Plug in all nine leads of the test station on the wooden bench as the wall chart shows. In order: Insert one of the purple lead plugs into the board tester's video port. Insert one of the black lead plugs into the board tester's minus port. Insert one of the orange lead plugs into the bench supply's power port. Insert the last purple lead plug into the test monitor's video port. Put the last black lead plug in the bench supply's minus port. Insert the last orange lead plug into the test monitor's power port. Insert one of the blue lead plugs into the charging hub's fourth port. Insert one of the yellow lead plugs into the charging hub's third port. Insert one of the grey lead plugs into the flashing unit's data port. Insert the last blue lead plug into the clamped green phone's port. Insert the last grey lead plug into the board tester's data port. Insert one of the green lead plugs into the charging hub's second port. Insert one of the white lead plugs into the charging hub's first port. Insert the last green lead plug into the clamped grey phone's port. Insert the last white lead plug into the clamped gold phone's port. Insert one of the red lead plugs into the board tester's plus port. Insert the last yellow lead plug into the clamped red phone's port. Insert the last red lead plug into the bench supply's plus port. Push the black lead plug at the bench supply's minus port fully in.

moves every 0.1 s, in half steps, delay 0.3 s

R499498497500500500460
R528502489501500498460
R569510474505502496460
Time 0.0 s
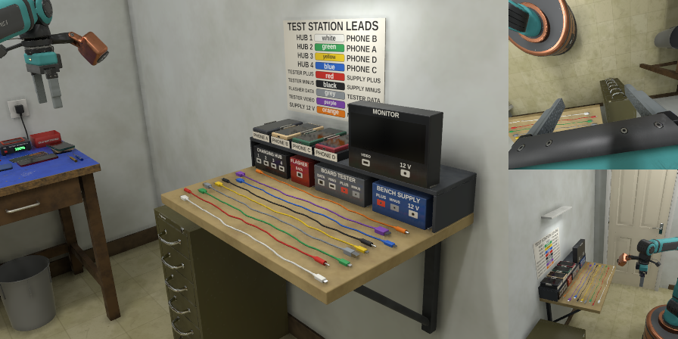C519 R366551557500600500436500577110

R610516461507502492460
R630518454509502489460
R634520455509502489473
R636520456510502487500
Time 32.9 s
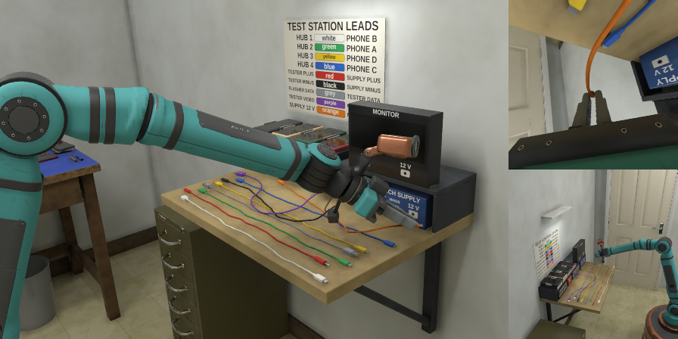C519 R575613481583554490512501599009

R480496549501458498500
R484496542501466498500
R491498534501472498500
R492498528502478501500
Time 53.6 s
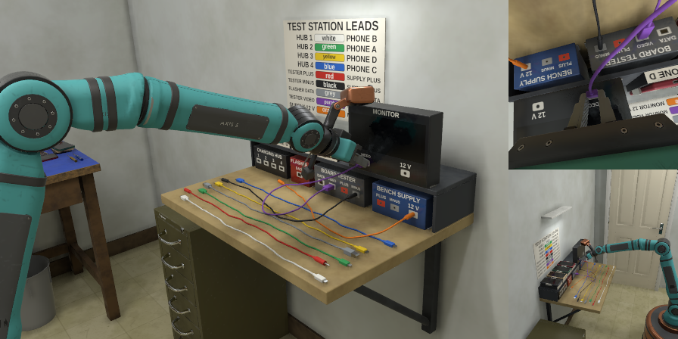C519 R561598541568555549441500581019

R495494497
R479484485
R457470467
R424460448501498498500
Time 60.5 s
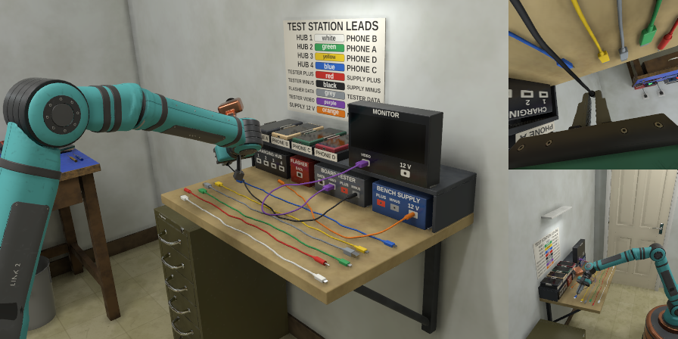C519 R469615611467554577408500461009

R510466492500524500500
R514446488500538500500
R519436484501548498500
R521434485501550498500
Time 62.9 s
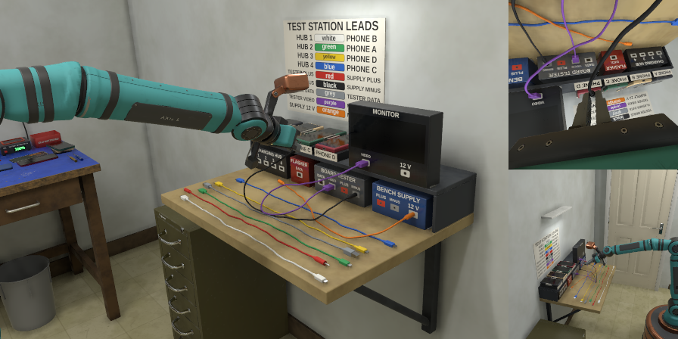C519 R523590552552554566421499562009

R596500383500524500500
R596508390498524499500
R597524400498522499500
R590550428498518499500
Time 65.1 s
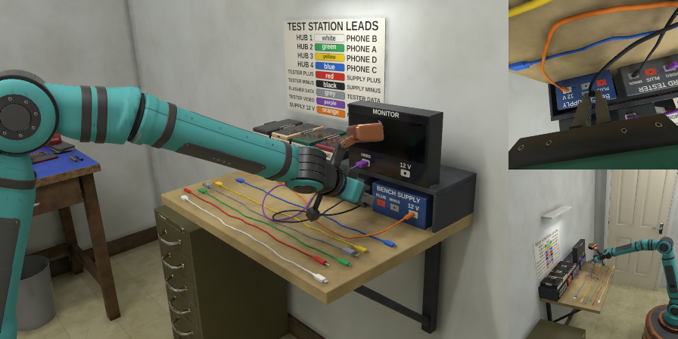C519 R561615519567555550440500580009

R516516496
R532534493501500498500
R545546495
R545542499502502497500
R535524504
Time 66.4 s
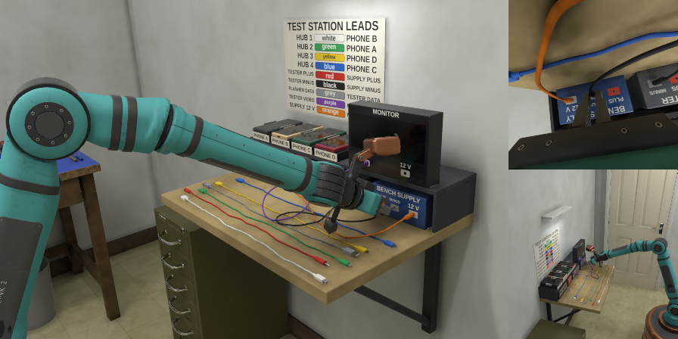C519 R571623520569553550441500581009

R511496509
R510496511
R510496511
R512496512
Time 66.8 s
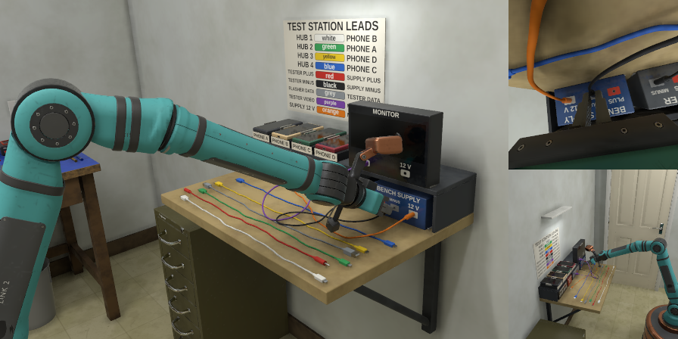C519 R573623521569553550441500581009

R512496512
hold
R510496511
hold
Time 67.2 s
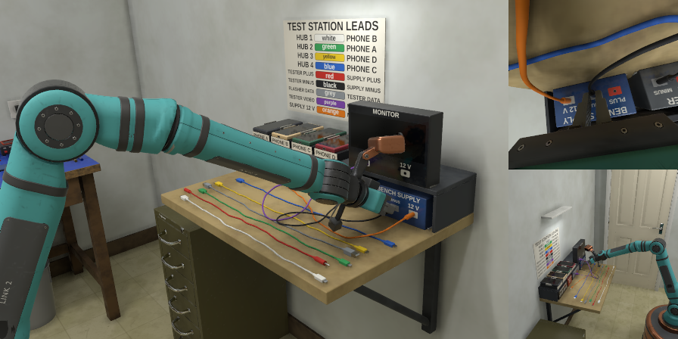C519 R574623522568554550441500581009

hold
hold
hold
R501496503
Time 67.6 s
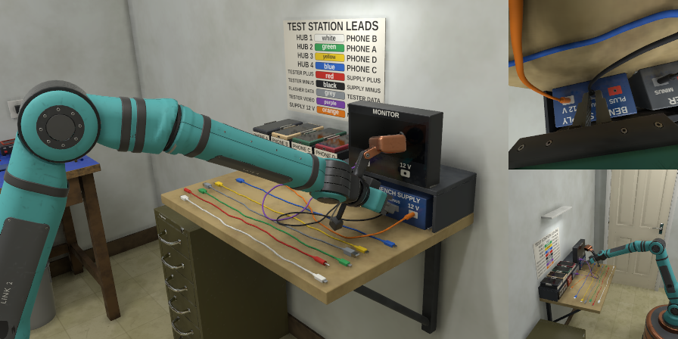C519 R574623523568554550441500581010

R496496500
hold
hold
R496496500
hold
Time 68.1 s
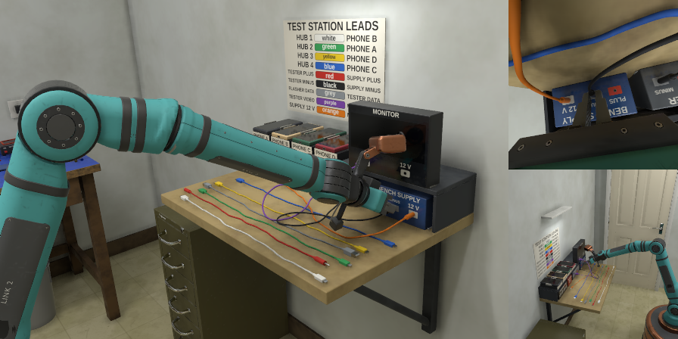C519 R575623523568553550441500581009

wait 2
R497496501500498500510
hold
R494494499
R479482488
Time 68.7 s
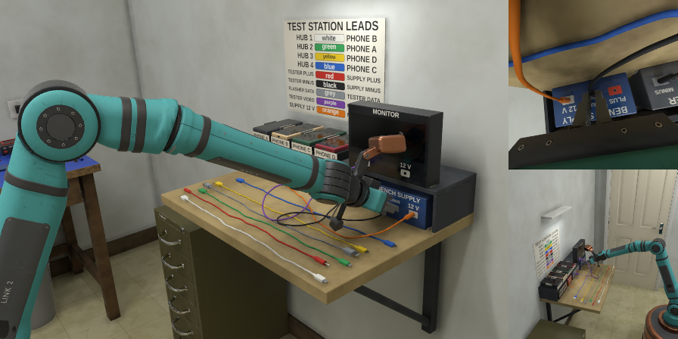C519 R575623523569553550441500581009

R461462472
R436440455
R419424440
R409418434
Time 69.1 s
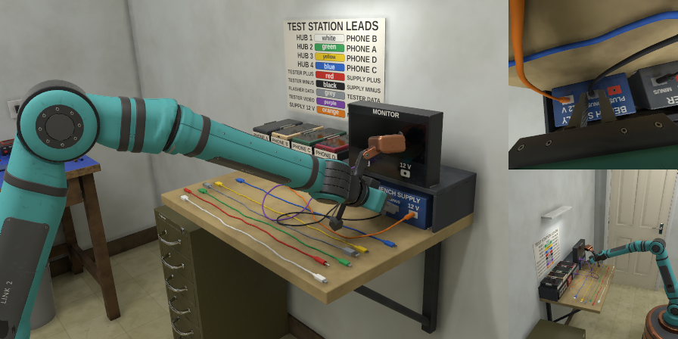C519 R574622522568553550441500580019

R405416433
R398416448499496502500
R390418469499490502503
R386424507498480503500
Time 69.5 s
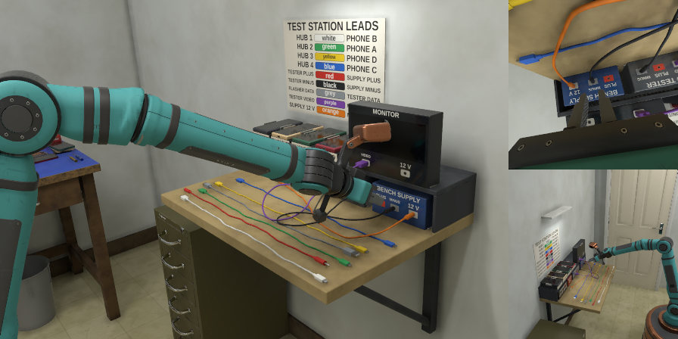C519 R562612514568553550441500580019

R384436542497472505500
R386452576495462504500
R390468597496456502500
R396482610499452502500
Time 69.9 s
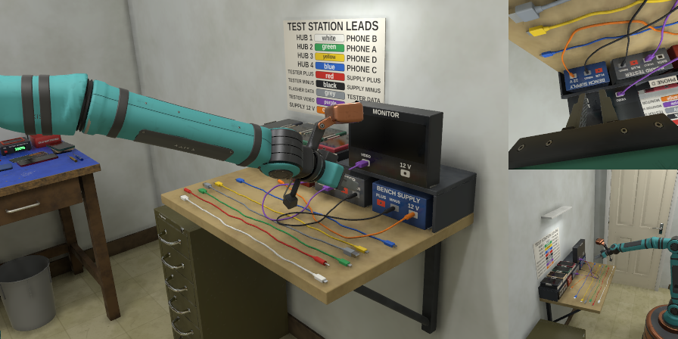C519 R547600507567553552438500579022

R401490618501450503500
R406494621502448501500
R408496622502448501500
R409498625502448501500
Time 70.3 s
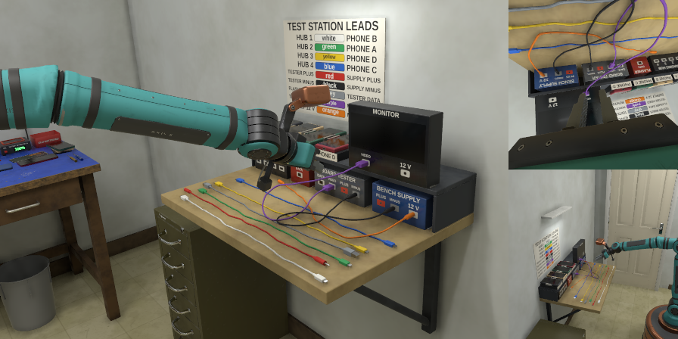C519 R529592519554556563423501564022

R413502625502448501500
R432516629502452501500
R454530631502456501500
R485540633502460501500
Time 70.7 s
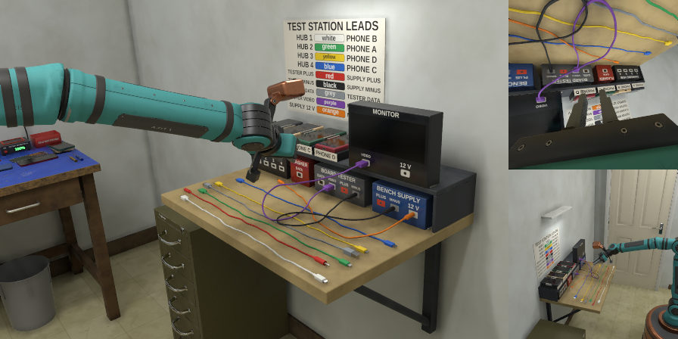C519 R514592539534556576409500541022

R510546632502462501500
R531544631502464501500
R542540628502466501500
R542544621502468501500
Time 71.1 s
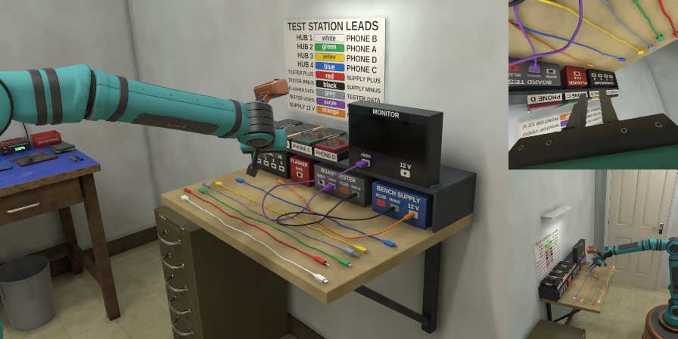C519 R504595562511556582401500513022

R536556608503472499500
R522574581503482499500
R511584556503490499500
R501564529
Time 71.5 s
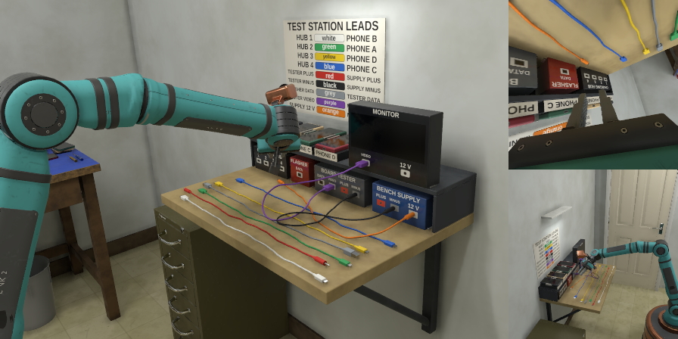C519 R510603584494557582400500493022

R500534512
R499510502500500500500
hold
R498498499
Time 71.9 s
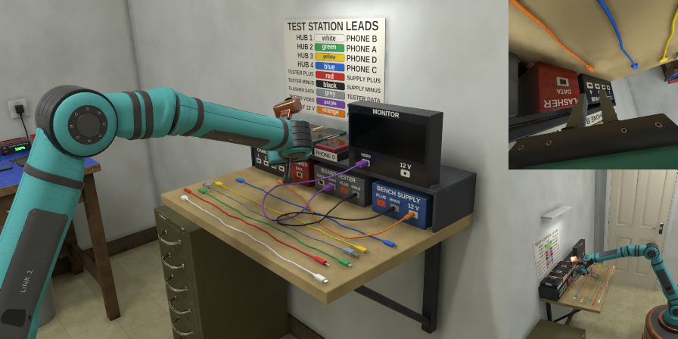C519 R513616595487556582401500484022

hold
R497508505
R494532517
R493550526
R493556526
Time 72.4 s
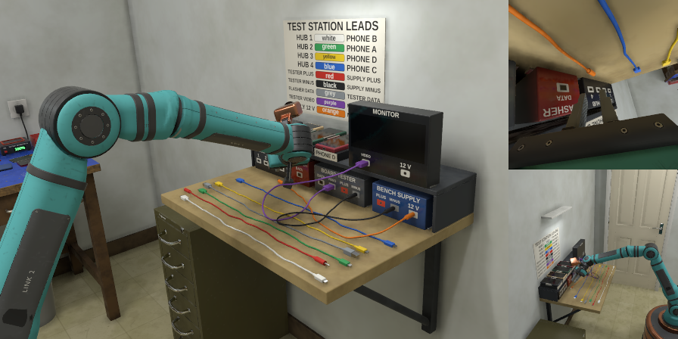C519 R513617596487556582401500484022

R496548519
R497534510
R497520505
R497512501
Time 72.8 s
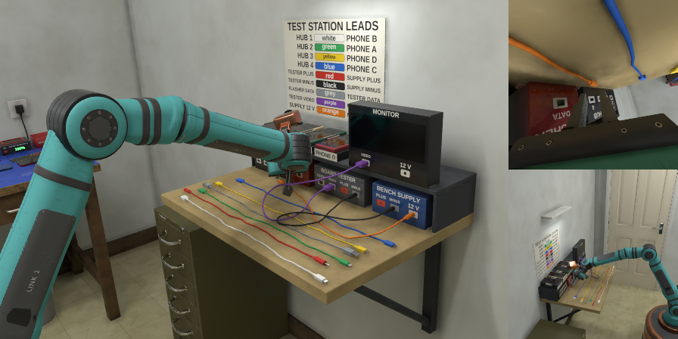C519 R512625599487556582401500484022

hold
hold
hold
R500498500500500500477
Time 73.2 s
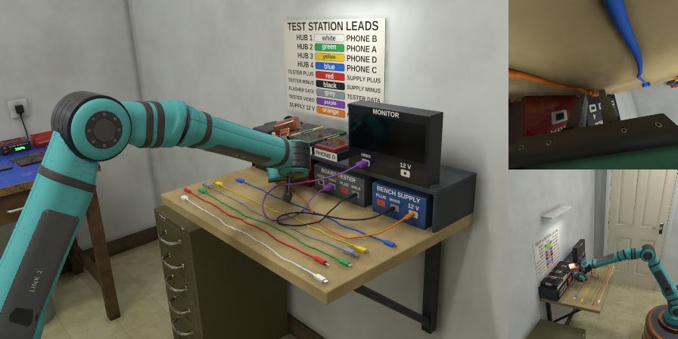C519 R512629600487556582401500484022

hold
hold
hold
R498488496
R496472495500502500500
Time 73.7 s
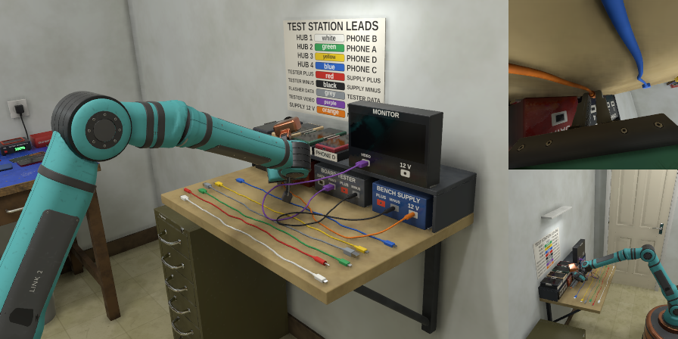C519 R512629601487556582401500484010

R491454488500508500500
R481440477500520500500
R473434467501528498500
R467432462501534498500
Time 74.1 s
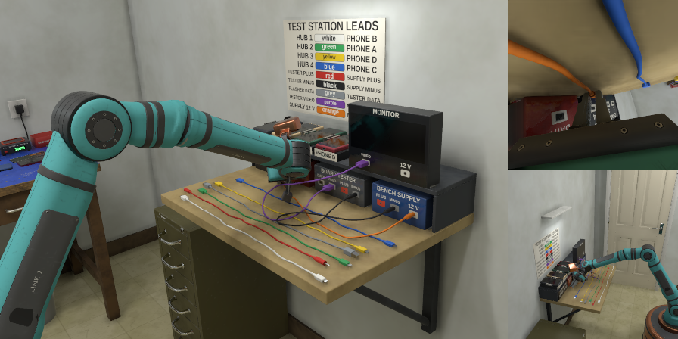C519 R512628600487556582401500485009

R473444467501528498500
R485464479500518500500
hold
hold
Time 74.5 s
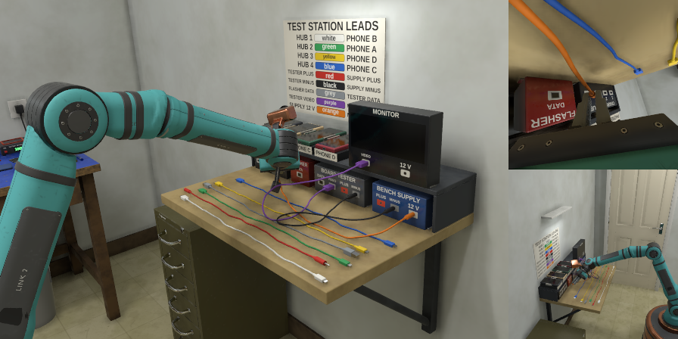C519 R508619596498556583400500498009

hold
hold
hold
hold
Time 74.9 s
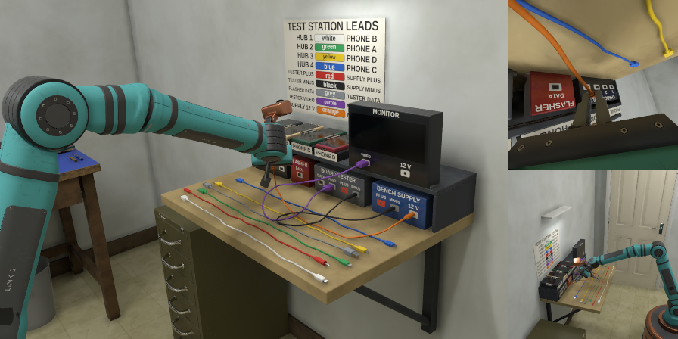C519 R506615594504556583400500506009

hold
R499498497
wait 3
R483466471500516500500
R466436444500532500500
R450406421500546500500
R448402413498550499500
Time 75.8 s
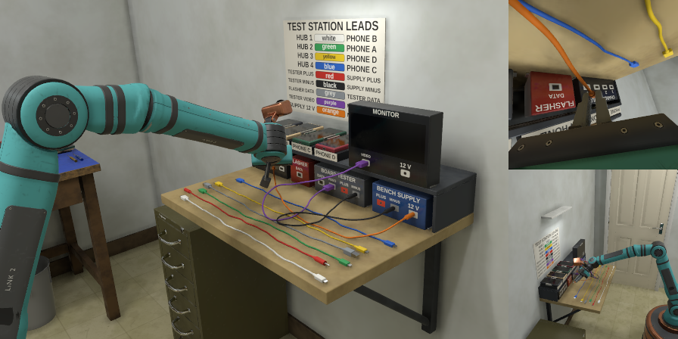C519 R506615594504556583400500505009

R462410407498550499500
R484418399498550499500
R515434390498546499500
R547454383498540499500
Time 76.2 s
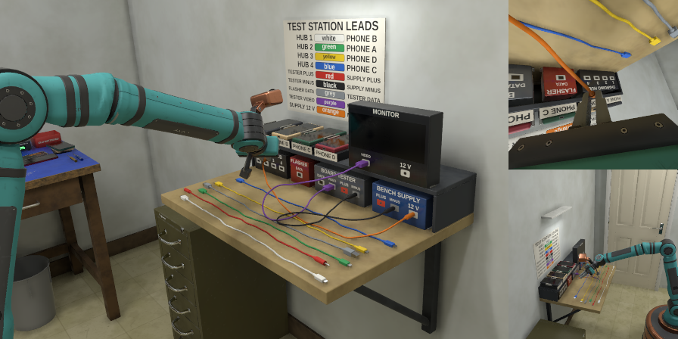C519 R501605585518555581403499522009

R576476385498534499500
R594490386500530500500
R601498390500526500500
R601498390500526500500
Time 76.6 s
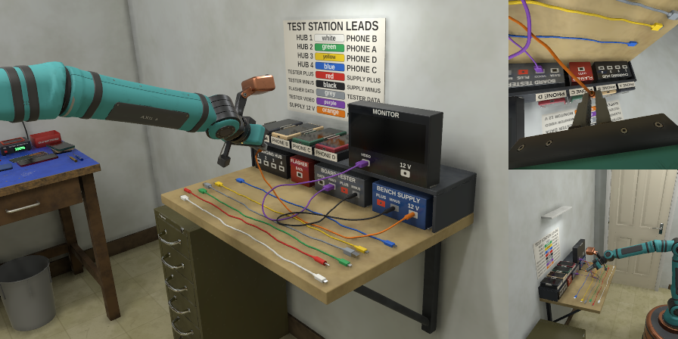C519 R500591566541556572414500550009

R601498390498526499500
R602498389498526499500
R604500390498524499500
R605500391498524499500
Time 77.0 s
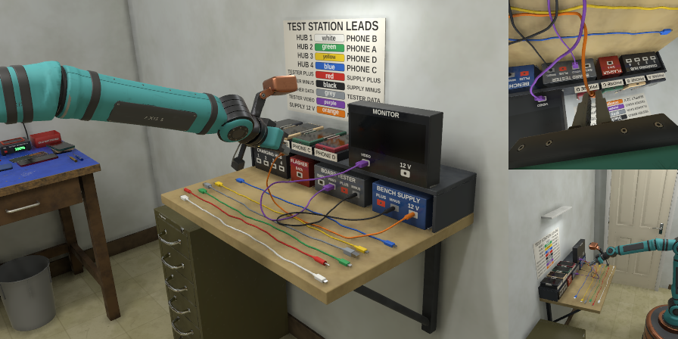C519 R515590548552556565423499563009

R607500399498524499500
R611500408498522499500
R614500426498516499500
R619500445498510499500
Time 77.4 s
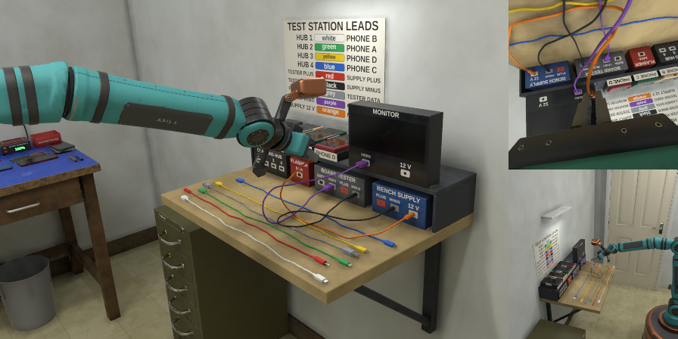C519 R532590530560556557432499573009

R621500465500506500500
R615498480
R581498490
hold
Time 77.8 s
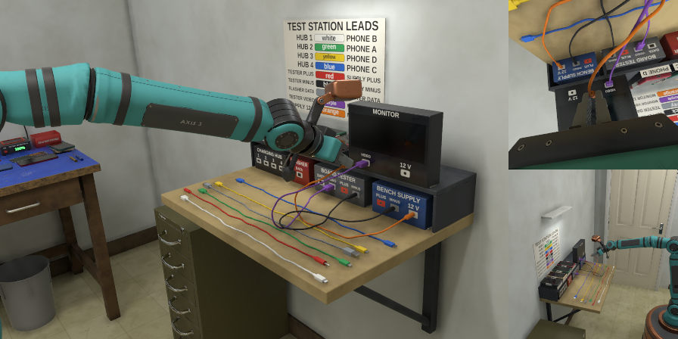C519 R550590517566556550440500580009

R510496499
hold
hold
hold
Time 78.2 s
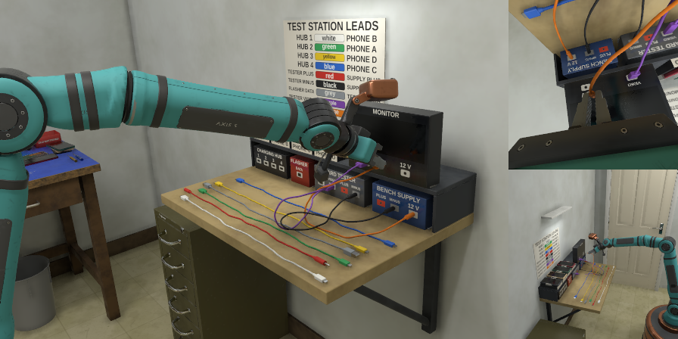C519 R566591514566556549441499581009

hold
hold
R497496501
R496496502
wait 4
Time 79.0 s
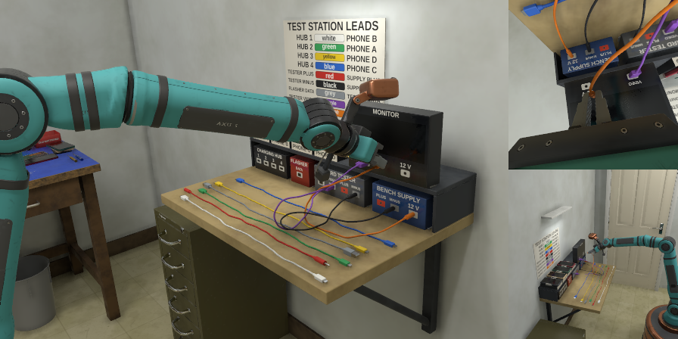C519 R566590514567556549441499581009

hold
hold
hold
hold
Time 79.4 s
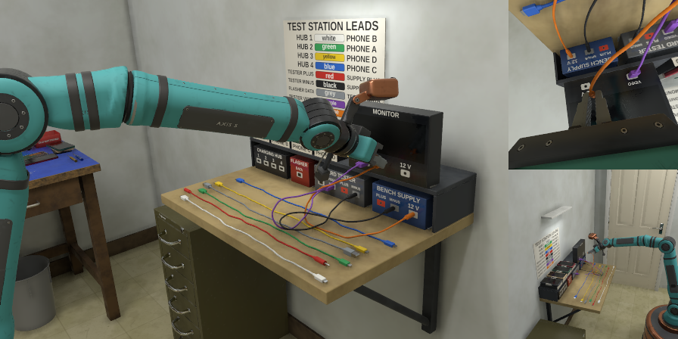C519 R566590514567556549441499581009

hold
hold
R515516498501500498500
R533532496
